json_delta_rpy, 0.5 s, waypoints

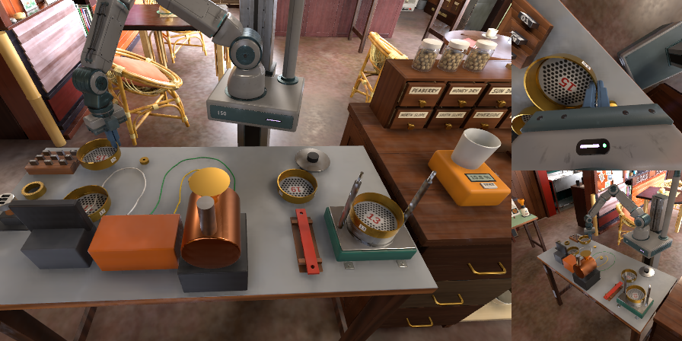R 406 -372 61, -1 0 -100, -90 44 0, 2. Base. Camera 1046 225 659, -71 -12 -69, -20 98 3

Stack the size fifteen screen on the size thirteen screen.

{"arm": {"position": {"x": -0.2, "y": 1.0, "z": 13.8}, "rotation": {"roll": 0.0, "pitch": -0.1, "yaw": 0.0}, "grip": 0.00}}
